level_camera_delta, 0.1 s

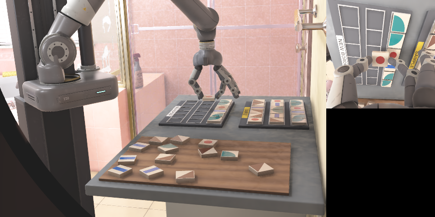R 158 395 1635, 2 100 -1, 97 -2 -24, 43, tips 0 -35 176, 30 106 170, 0 31 178, -30 105 171. Base. Camera 472, -1 26 96, 100 6 0

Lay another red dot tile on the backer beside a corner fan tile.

R502502553500502500485t500505499i500500500m500494499r500500500 B500500500
